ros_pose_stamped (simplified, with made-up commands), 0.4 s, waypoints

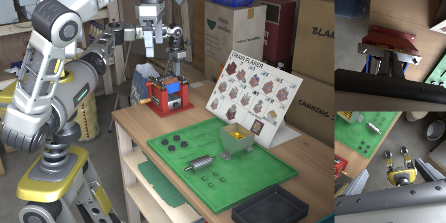R 339 39 506, 0 0 -100, 0 -100 0, 110. L 287 679 159, 0 0 -100, 65 -76 0, 7. Base. Camera 564 -904 817, -18 86 -48, 98 18 -5
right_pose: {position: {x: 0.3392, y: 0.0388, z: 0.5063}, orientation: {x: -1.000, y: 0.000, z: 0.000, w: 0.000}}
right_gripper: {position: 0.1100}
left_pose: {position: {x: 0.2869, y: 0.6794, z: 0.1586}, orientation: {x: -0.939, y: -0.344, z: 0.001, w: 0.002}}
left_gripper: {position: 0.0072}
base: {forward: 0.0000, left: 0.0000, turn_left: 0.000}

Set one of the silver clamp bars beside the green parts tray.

right_pose: {position: {x: 0.3393, y: 0.0387, z: 0.5063}, orientation: {x: -1.000, y: 0.000, z: 0.000, w: 0.001}}
left_pose: {position: {x: 0.2881, y: 0.6770, z: 0.1971}, orientation: {x: -0.939, y: -0.344, z: -0.002, w: 0.000}}
left_gripper: {position: 0.0000}
